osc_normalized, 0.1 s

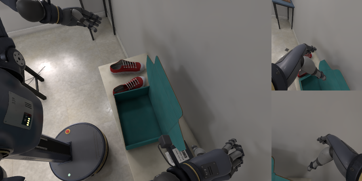R 749 -302 473, 57 32 -76, 82 -18 54, 96, tips 15 -12 123, 21 106 124, 4 106 125, -13 107 122, -28 104 102. L 475 254 566, 81 -34 -48, -22 -93 29, 96, tips 15 12 123, 21 -106 124, 4 -106 125, -13 -107 122, -28 -104 102. Base. Camera 496 -300 950, 13 47 -88, 97 -26 0

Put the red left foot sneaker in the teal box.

[-0.052, 0.004, -0.089, 0.069, 0.131, 0.061, -1.00, 0.000, 0.000, 0.000, 0.000, 0.000, 0.000, 0.000, 0.000, 0.000, 0.000, 0.000, 0.000, 0.000, 0.000, 0.000, 0.000, 0.000, 0.000, 0.000, 0.000, 0.000, -1.00, 0.000, 0.000, 0.000, 0.000, 0.000, 0.000, 0.000, 0.000, 0.000, 0.000, 0.000, 0.000, 0.000, 0.000, 0.000, 0.000, 0.000, 0.000]
